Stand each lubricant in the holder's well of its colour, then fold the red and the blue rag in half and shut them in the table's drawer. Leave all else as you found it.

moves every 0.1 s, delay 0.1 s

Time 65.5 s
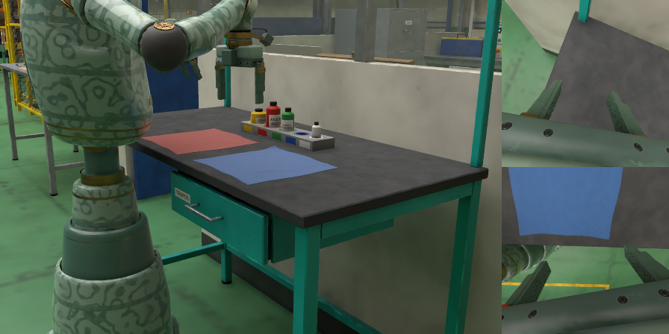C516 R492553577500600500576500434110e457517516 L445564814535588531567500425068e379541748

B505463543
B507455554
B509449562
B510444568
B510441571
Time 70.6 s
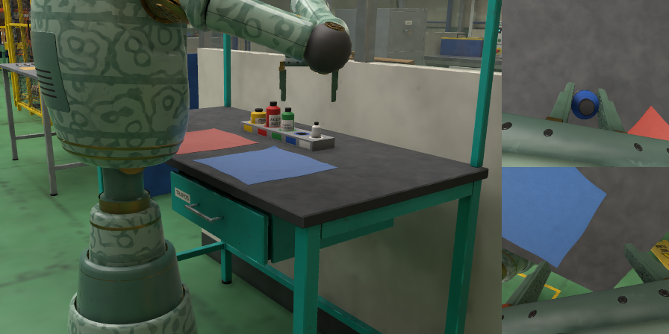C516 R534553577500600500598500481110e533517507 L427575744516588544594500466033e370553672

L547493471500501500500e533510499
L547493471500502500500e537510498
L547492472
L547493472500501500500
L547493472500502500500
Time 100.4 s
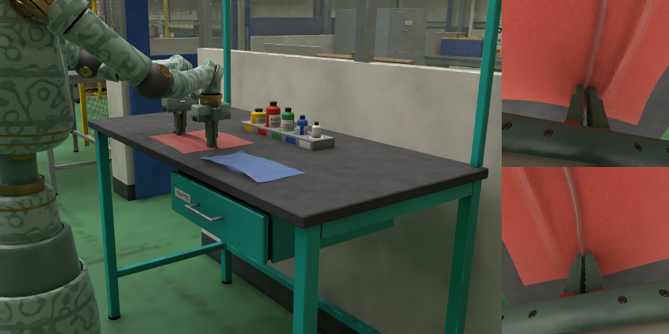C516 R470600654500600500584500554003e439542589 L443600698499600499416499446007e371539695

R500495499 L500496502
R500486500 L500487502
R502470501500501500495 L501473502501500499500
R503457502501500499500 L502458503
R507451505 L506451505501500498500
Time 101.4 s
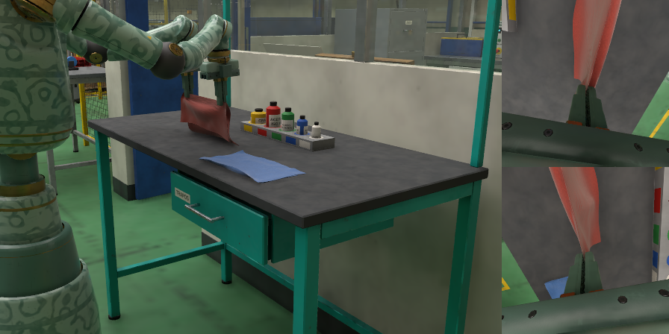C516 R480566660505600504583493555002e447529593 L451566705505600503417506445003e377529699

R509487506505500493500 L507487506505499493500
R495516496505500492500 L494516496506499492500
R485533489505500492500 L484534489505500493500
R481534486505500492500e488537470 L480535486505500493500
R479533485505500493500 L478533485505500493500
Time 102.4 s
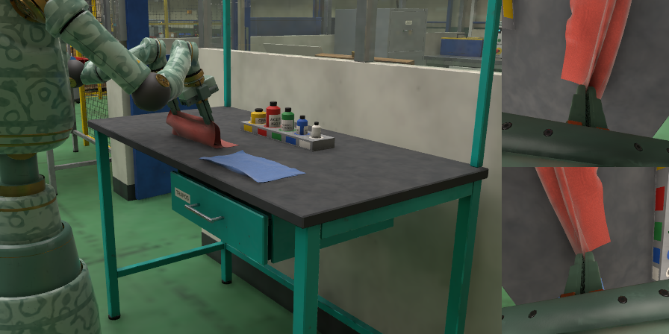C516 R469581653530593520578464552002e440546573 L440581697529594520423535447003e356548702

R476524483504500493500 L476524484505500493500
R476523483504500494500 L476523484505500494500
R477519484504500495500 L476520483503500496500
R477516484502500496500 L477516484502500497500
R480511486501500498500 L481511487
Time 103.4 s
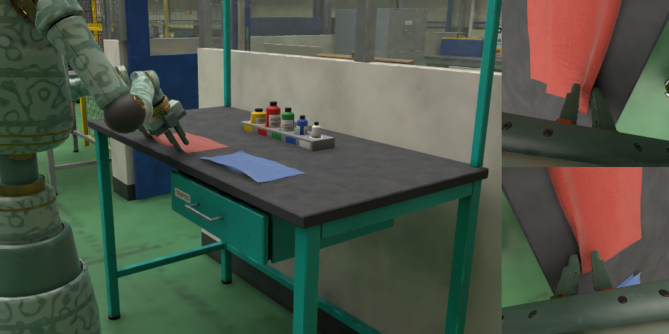C516 R450596640542586528572450548018e428555552 L421596684542587528428550451018e334559700

R497493498 L499498499
R494488493500500500503 L497494498
R489484482501500499500 L494489496499500501500
R487483471502500497506 L493484495499500502506
R489491459503500495500 L493480495497500504500
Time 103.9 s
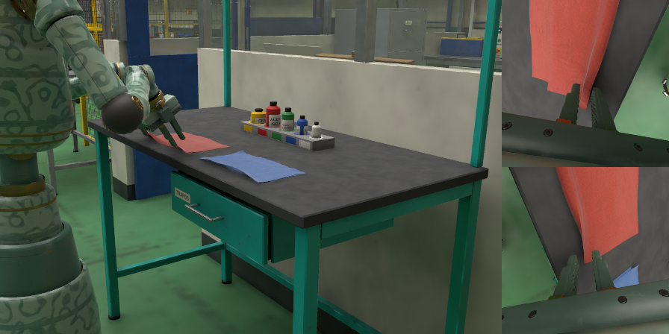C516 R446591635542586529571449548025e427555549 L419593683541587527428549451020e333560699

R493501451504500494504 L494479496495500507505
R496508448504500494500 L497480498494500509500
R498510448504500493504 L499483499494500510505e519499490
R501513450505499493500 L501485501494500510500e520498490
R504517451505499493500 L501486502494500509505e520497490
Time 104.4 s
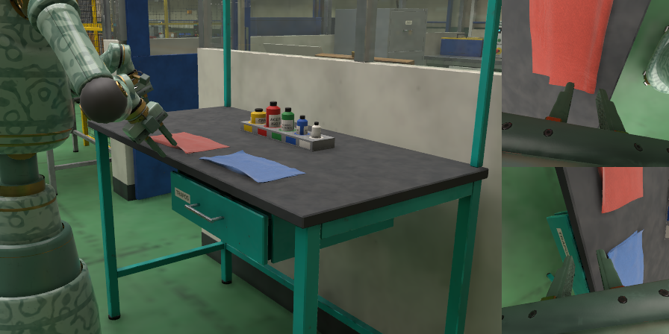C516 R443593610552578535565438543033e424544522 L417583682528594519422534447034e339560694

R508522453505500492500 L502487501493500509500e521494497
R511527457505500492500 L502488501493500510505e522487511
R515530461505499492500 L502487502493500510500e522478526
R518532464505500492503 L502487502494500509505e519471535
R518533467505500492500 L501488502494500509500e517469535
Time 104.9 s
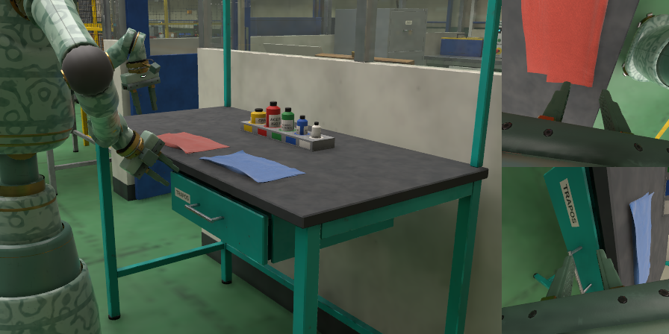C516 R448606587562567542555426537033e422527506 L418576682511599507418514445049e349555697

R518531471505500493500 L500489502494500509500e515470530
R514523478504500495500 L499491501495500506500e510477521
R509514487502500496500 L500494501497500504500e506485513
R503506494 L499497500498500502500
R501502498
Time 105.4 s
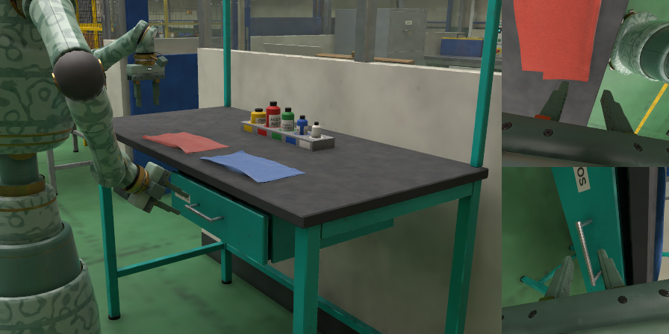C516 R455619575568557546548418532036e418530505 L419572683500600500417500444049e356542710

R500500500500500500500
R500499500
hold
R501500501 L500500500
R503502503
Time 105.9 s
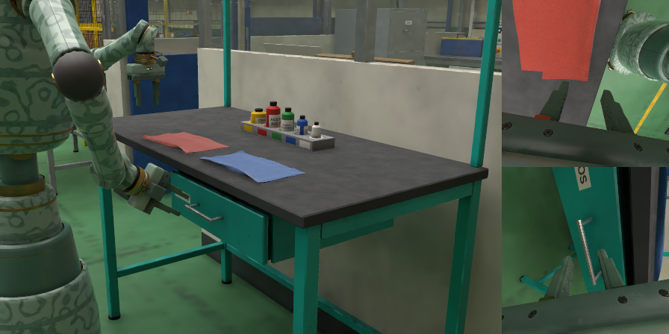C516 R455619574568557546548418532036e417530505 L419572683500600500417500444049e357541710

R506505506
R511510510
R515513513
R516513513
R515512511
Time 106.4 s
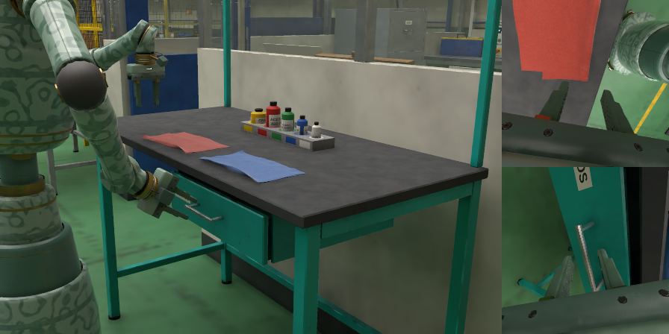C516 R461624579568557546547418532036e418535508 L419572683500600500417500444049e357542710

R511510508
R508507506500500500470
R504504503
R502501501
hold
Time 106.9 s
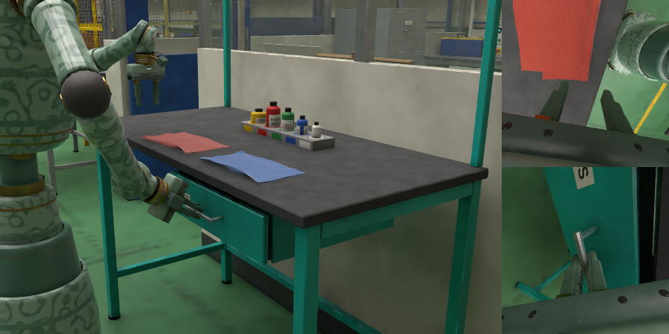C516 R465628582568557546548418532009e418540513 L419572683500600500417500444049e357542710

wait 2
R500500500
R496500497
R489500492499500500500
R477500484499500501500
R465501476498499502500
R456501469497499504500
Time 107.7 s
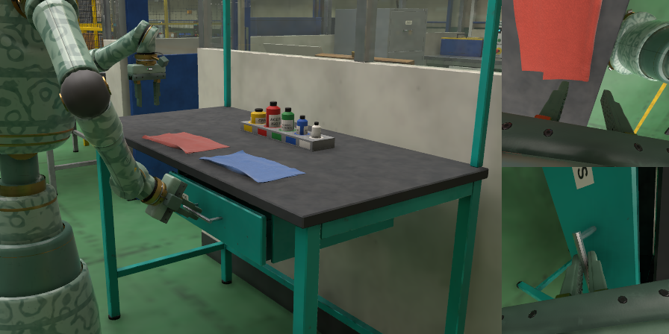C516 R463628581568557546548418531009e417539511 L419572684500600500417499444049e357542710

R453502467495499505500
R452502466494500506500
R451502465494500506500
R451502465494500506500 L499499499
R450503464494499507500
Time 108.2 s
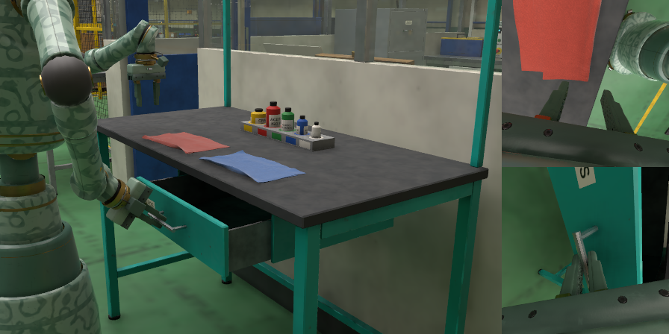C516 R440628566563565542555424535010e411531503 L419572683500600500417499444049e357542710

R451503465494499507500
R451503464494499507500
R450503464494500507500
R450504463493500507504
R452504465493500507500
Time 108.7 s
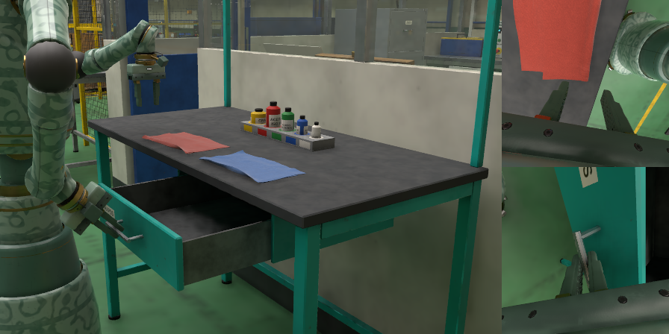C516 R417628550555574538562433540010e406525497 L419572683500600500417499444049e357542710

R456504467494499507500
R466503474494500506500
R476502481495500505500
R488500490
R494499495498499502526
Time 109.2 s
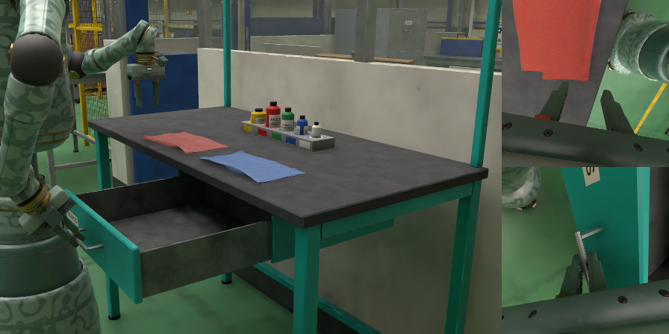C516 R399628538548582532568442545010e402522495 L419572683500600500417500444049e357542710

R498498498
R498498498
hold
hold
hold
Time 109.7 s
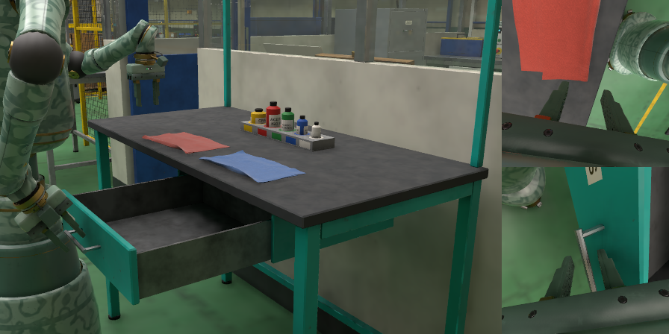C516 R397628537546583531569444546036e403521494 L419572683500600500417500444049e357542710

hold
R497494498
R494486495
R493474492499500501500
R497463492
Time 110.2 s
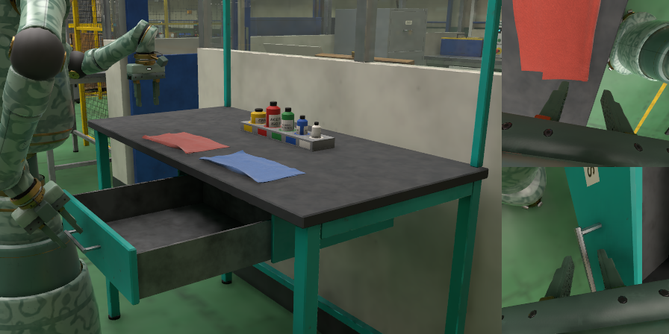C516 R396624536546583531569445546036e403519494 L419572683500600500417500444049e357542710

R511459497498500502500
R525461505497500504500
R535469516496500505500
R537477526496500506500
R537485534496500506500
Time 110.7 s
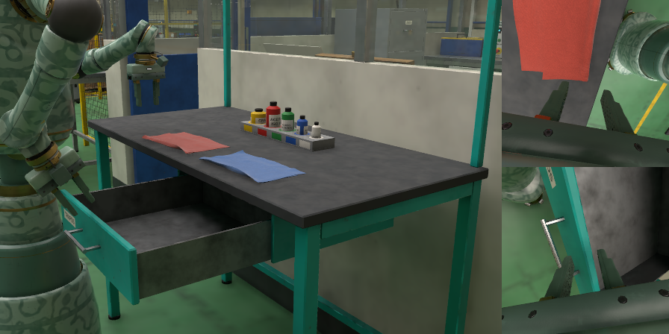C516 R406605538540588526573452549036e420503496 L419572683500600500417500444049e357542710

R535491538496500506500
R534493540496500505500
R533493540496500505500
R532492541496500506500
R530491541496500506500
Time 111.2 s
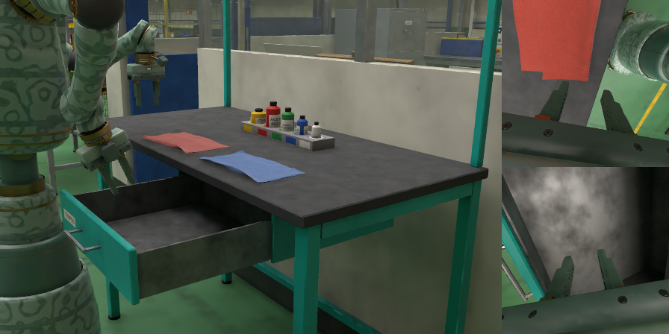C516 R425601558530593519578464552036e429498500 L419572683500600500417500444049e357542710

R527489543496501506500
R524488544496501506503
R520487545496500506500
R517486546496499506500
R514485547496500506500
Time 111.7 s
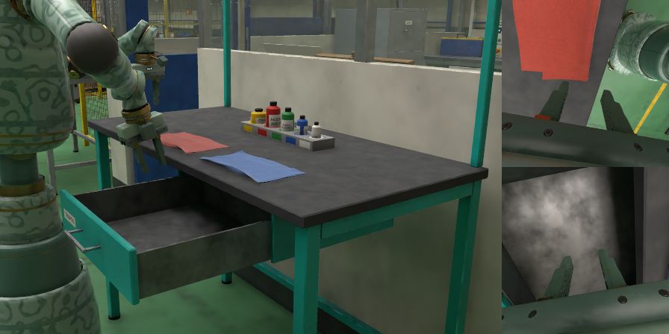C516 R439595581520597513581476554039e425517503 L419572683500600500417500444049e357542710

R512483548496500506504
R509481549497499505500
R507480550497499504500
R505480550497500504500
R505480549497500504504
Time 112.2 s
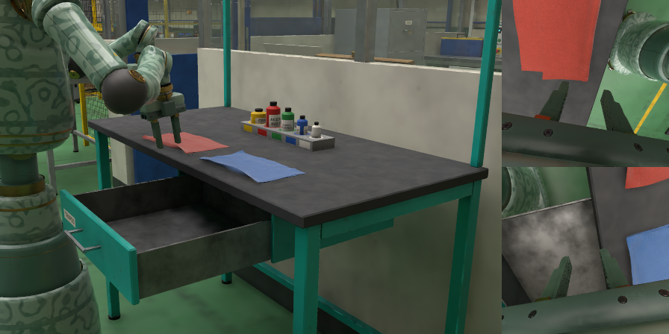C516 R445586607510599507582488556043e433540528 L419572683500600500417500444049e357542710

R505479549497499504500
R505479549497499504500
R504480547497499504500
R504482543498499504503
R503486532499500503500
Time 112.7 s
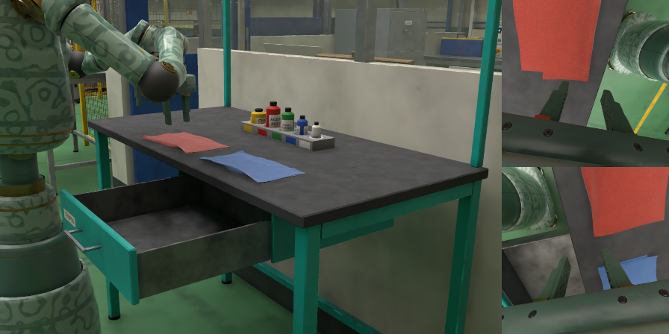C516 R448575632503600501581497558050e447539558 L419572683500600500417500444049e357542710

R501491520499500502500
R500495509
hold
hold
R500500500
R500501500 L500501500
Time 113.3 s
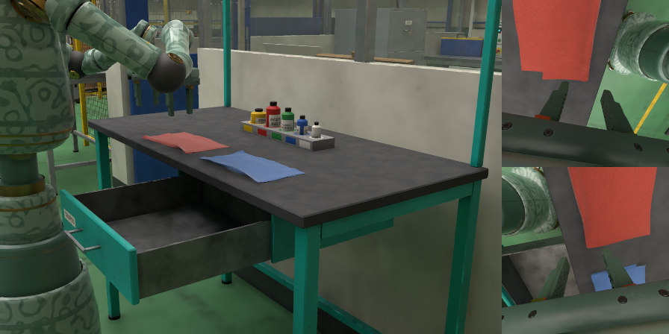C516 R449572639500600499581500558050e450535569 L419572683500600500417500444049e357542710

R500505500e494507500 L499505499500499500500
R500512500 L499512498e496506496
R501525500500499500500 L499524498500498500500e493510495
R501535500 L499535498500497500500e490513493
R501540501501498500500 L499540497500497500500e488518487
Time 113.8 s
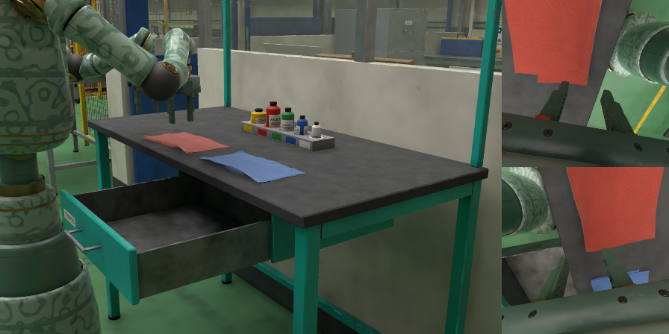C516 R449580640500600499581501559050e446540569 L419579683499600499418499442049e355544709

R501540501 L499539497501497499500
R501535500 L499534497
R501527500 L500527498
R500519500 L500520499
R500513500 L500513500
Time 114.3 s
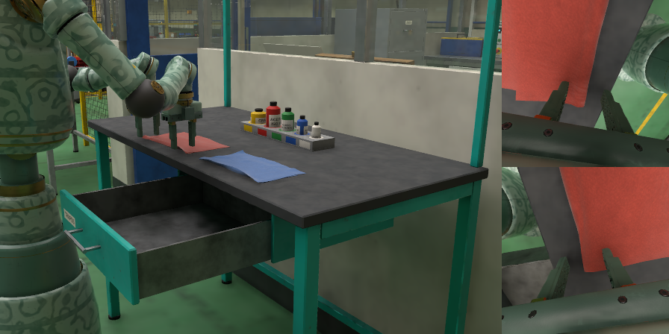C516 R450598640499600500580500560050e437550569 L418597681500600500420500439049e350552702

R500506500 L499506500
R500502499500499500460 L499502500500499500460
R500502499500499500460 L499502500500499500460
R500503499500500500464 L499502500499500500468
hold
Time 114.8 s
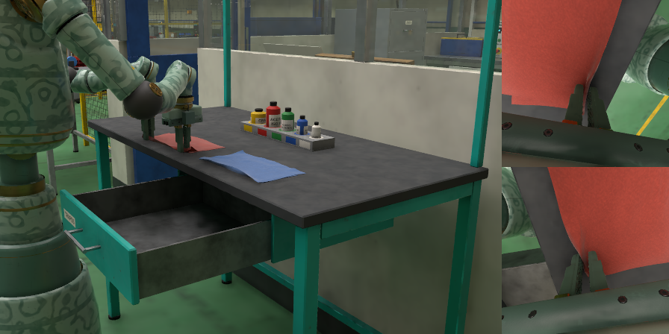C516 R450599640501600501579499561011e435551569 L419599682501600501421501439008e349553701

L499502501500500501500
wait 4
L500502501
hold
hold
R502496499 L500495501
R501488499 L500487501
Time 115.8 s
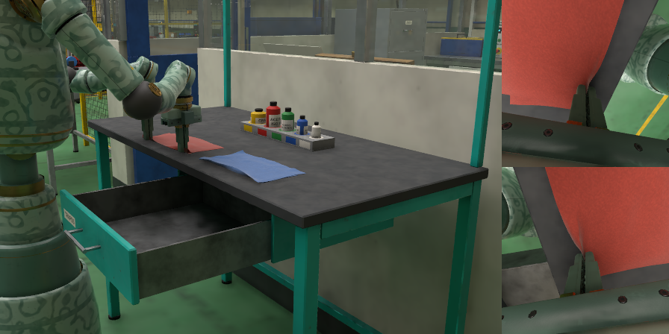C516 R449599640500600501579499561002e435551569 L418599681500600500421500439002e349553701

R501474500 L500472501
R499460500 L499459500
R499451500 L500450500
R500449500 L500447500e517462531
R501448501 L502447503e519451536
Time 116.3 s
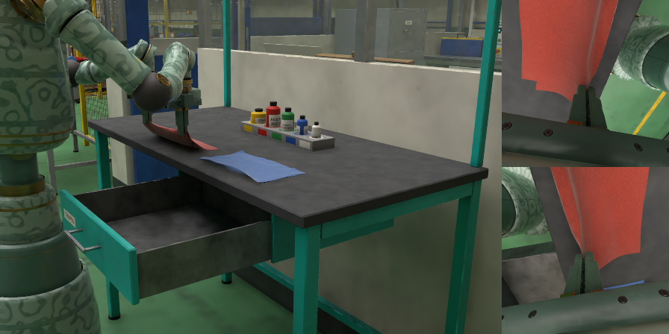C516 R450584640501600501580499561002e442544569 L418584682501600500421501439002e353547707

R502448503499501501500 L504448506499501501500e518449532
R504451508500503501500 L508452511499503501500
R507457512500504501500 L512459516500504500500
R507469512500504501500e514467512 L512471516500504500500
R505481509500503500500 L509483511500503500500
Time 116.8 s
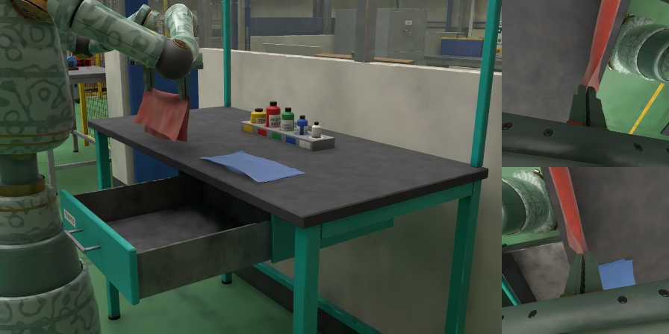C516 R452559643500600501582499558002e455526573 L422559686500600500419500442002e362524720

R502491504 L504492505
R500497501
L500499500
L500500500
hold
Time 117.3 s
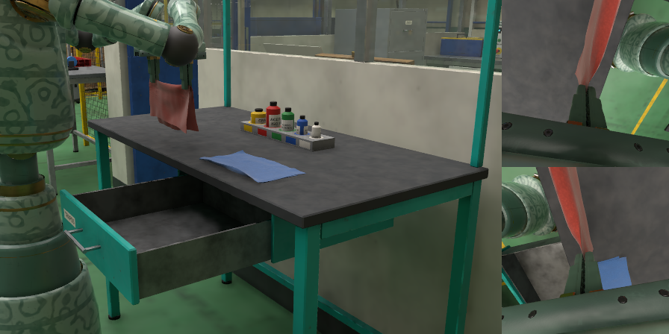C516 R454554645500600501583499556002e457520575 L424554689500600500417500444002e363520721

hold
B497496500
B491489500
B484481500
B478474500
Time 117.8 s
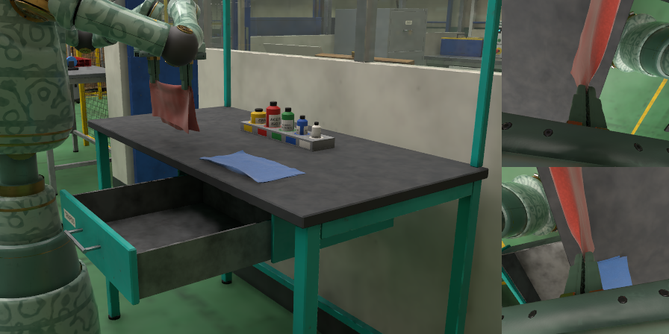C516 R453555644500600500583500556002e457520573 L424554687500600500417500444002e363520719

B474469500
B471466500
B470465500
B471466500
B474469500
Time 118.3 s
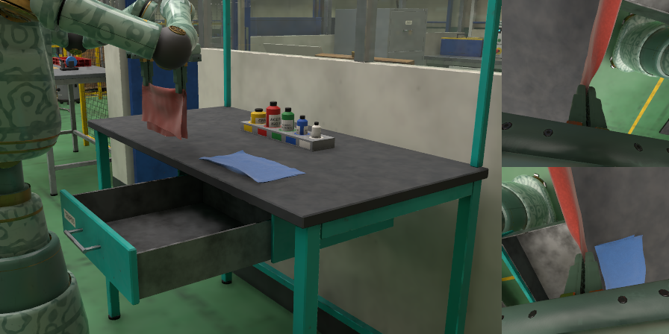C516 R451554622500600501583499556002e454520552 L422554666500600500417500444002e361520698

B478474500
B484481500
B490488500
B496494500
B499494500
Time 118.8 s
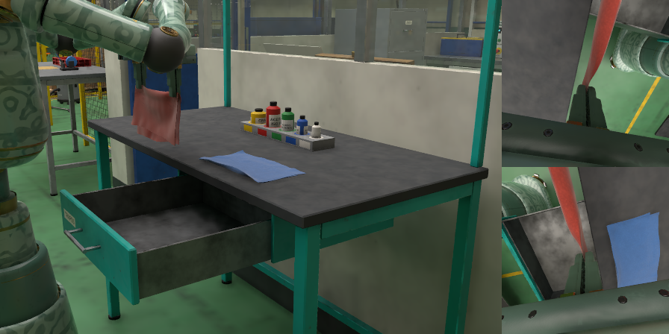C516 R449554606500600501583499556002e452520536 L420554649500600501417501444002e359520682

B500487500
B499477500
B498468500
B497460500
B497455500
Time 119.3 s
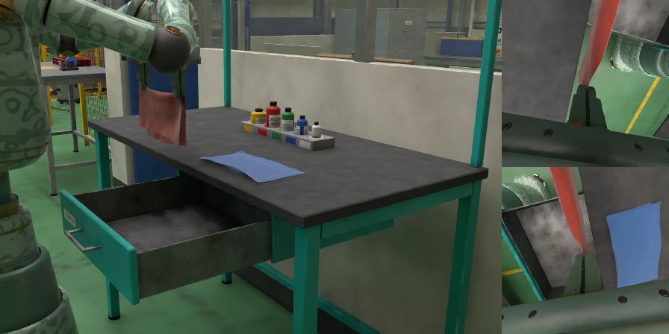C516 R454554599500600500583499556002e457520528 L425554642500600500417500444002e363520674

B497450500
B497447500
B497445501
B497445500
B497446500
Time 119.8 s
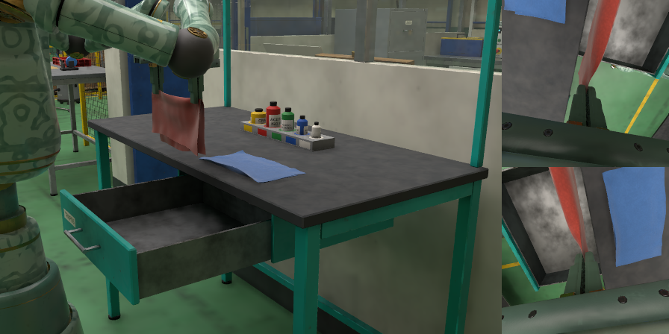C516 R467554576500600501583499556002e470520506 L438554619500600500417500444002e377520652

B498450500
B498454500
B498460500
B498467500
B498475500
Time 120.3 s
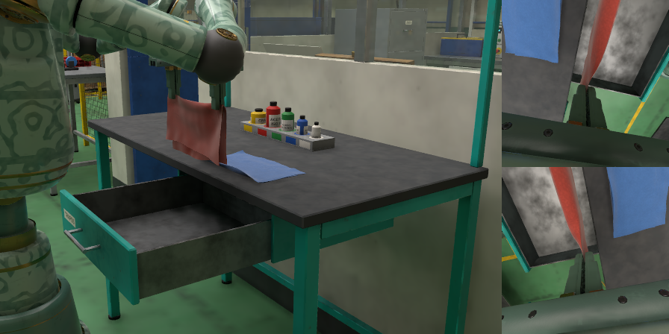C516 R480555554500600501583499556002e483520484 L451554598500600500417500444002e390520630

B499483500
hold
hold
hold
hold
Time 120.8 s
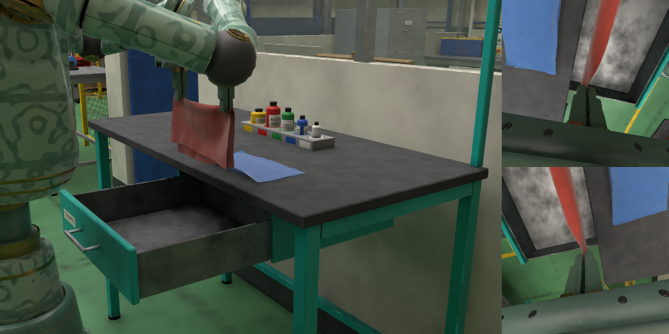C516 R484555547500600501583499556002e487520477 L455554591500600500417500444002e394520623

hold
hold
hold
hold
hold
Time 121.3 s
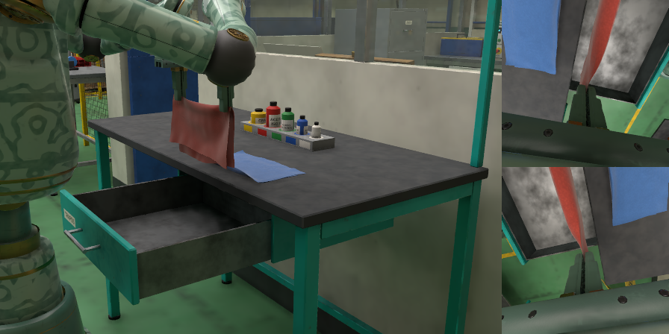C516 R484554547500600501583499556002e487520477 L455554591500600500417500444002e394520623

hold
R500507500 L499507500
R499516501 L499516501
R498531501 L499531501
R499543502500500499500 L499543501500500499500e488537484
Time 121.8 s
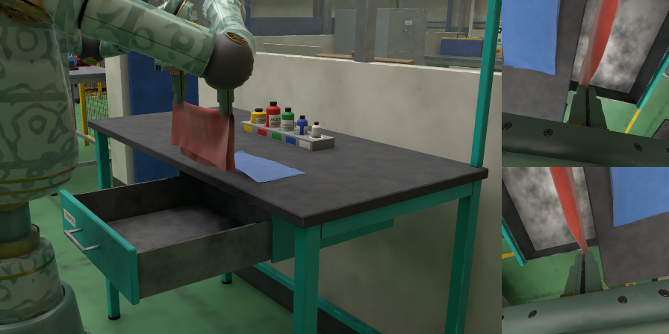C516 R484558548500600500583500556002e486522477 L455557592500600500417500444002e393523623

R498552502 L498552502501500499500e484543479
R498553502501500498500 L497554503e483541478
R498554502 L497554502501500498500
R498553501502500497500e473533496 L497553501502500497500
R496550500503500495500 L497550500503500495500
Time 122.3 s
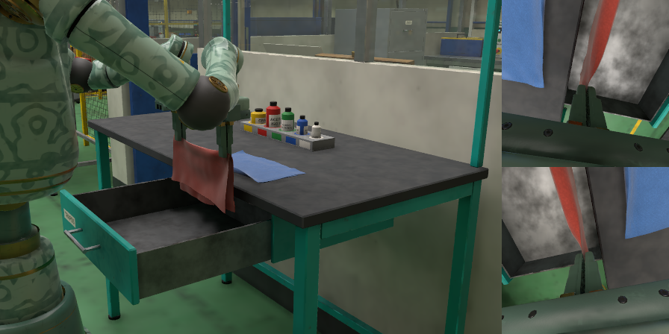C516 R483584549501600501583499556002e475540477 L454583593501600501417501444002e385542613

R495548498504500493500 L495548498504500494500
R491544495506500492500 L491544494505500492500
R487539491506499492500 L487540491506500491500
R483534488506499492500 L483534487506500492500
R480530486505500493500 L479530485505500493500
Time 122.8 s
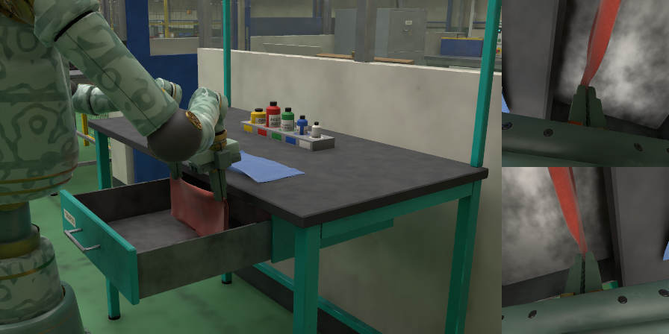C516 R480606548511599507582487555002e464552471 L451606591510599507418512444002e374553606

R478527484504500494500 L477527484504500494500
R477526483504500495500 L476526484504500495500
R476525483504500495500 L477525483503500495500
R476524484504500495500 L477525483503500495500
R477524483503500495500 L477523483503500495500
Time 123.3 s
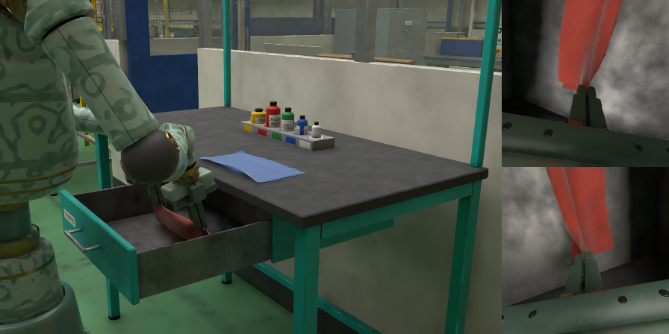C516 R469621540522597515580474554002e455558459 L440621584521597515420526446002e360559603

R477523483503500496500 L476522483503500495500
R476519483503500497500 L476519484503500496500
R477515484502500497500 L477516484
R481510486 L481511486501500499500
R485507489500500500516 L485506489501500500516
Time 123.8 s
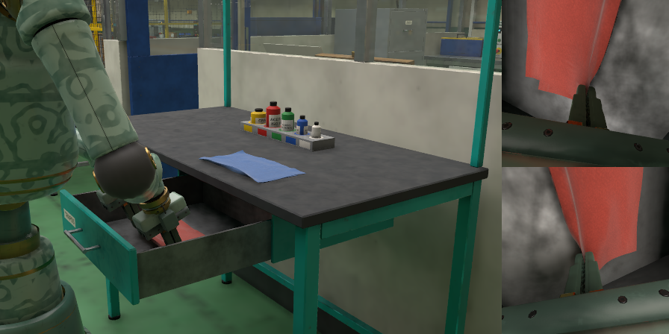C516 R455633531529593520577464552002e447561451 L426633575529594520423535447002e350562599

R491503494 L491502494500500500500
R497500498
hold
R500498499 L500498500
R499492499499500501500 L499492499499500501500
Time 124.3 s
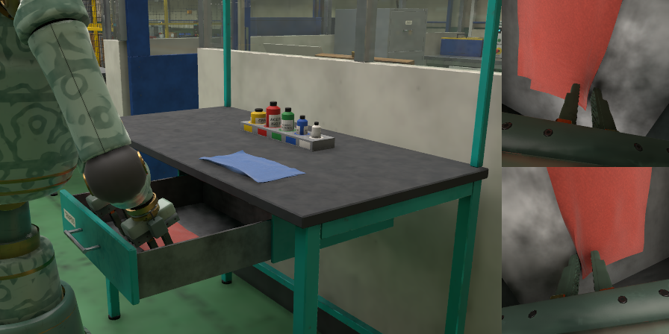C516 R451635528529593520577464552018e445561449 L422635572530593520423536447018e347563597

R498485499498500502500 L498484499498500503500
R500473502496500505500 L500473501497500505500
R503463505495500507503 L504463505496500507504e506496508
R509456510495500507500 L509456510495500507500
R514453515495500507503e515497520 L513453515494500508500
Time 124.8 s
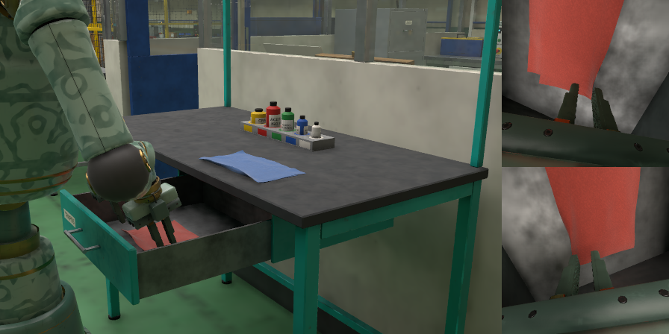C516 R451624529523596516579472554021e446560449 L422624572524596516421529446022e347562599

R516452518494500508500 L516453518494500508500
R517452519494500508503 L518453519495500508506
R519453520495500507500 L520453520495500507500
R522455522495500507505 L522455521495500507504
R526458524496501506500 L525458524496500506500
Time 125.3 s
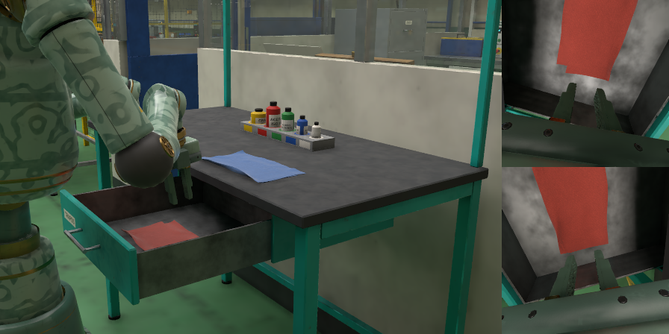C516 R460600537510599507582487556027e455558462 L430600581510599506418512444028e359559604

R530461526496500505505 L529462526497500505505
R532466526497500504500 L533466527497500504500e539468524
R535470527498500503505 L535470528498500504506e538465522
R538475529499500502500e519472533 L538474529
R539478530499499502506e514473534 L539478529499499501505
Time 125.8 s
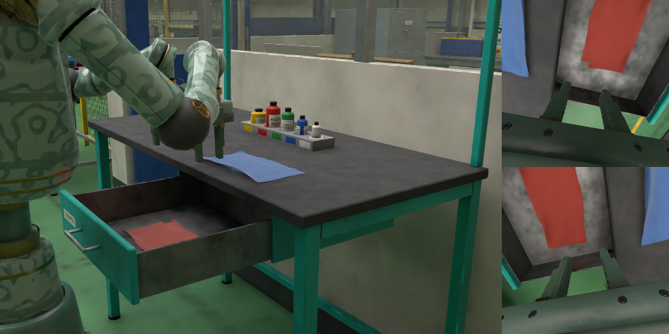C516 R476581550502600501583498556042e469546480 L446581594501600501417501444043e379545614

R540482529e507477534 L539482529
R537486526e502480532 L537485527
R528491520 L528490520
R518494513 L518494513
R508497506 L508497506
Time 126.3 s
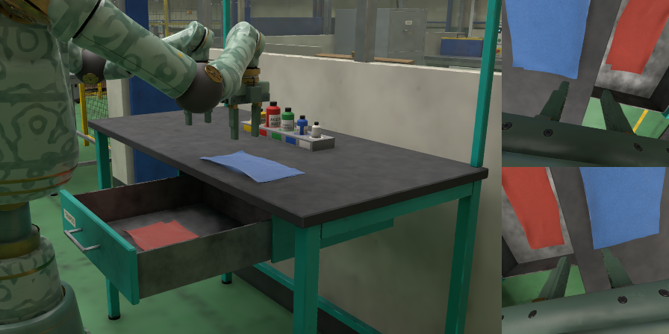C516 R496572564499600499582501557048e473534497 L466572608499600499418499443048e396534612

L503498501501500499503
L500500500
L499501500500500500500
L499500500
hold
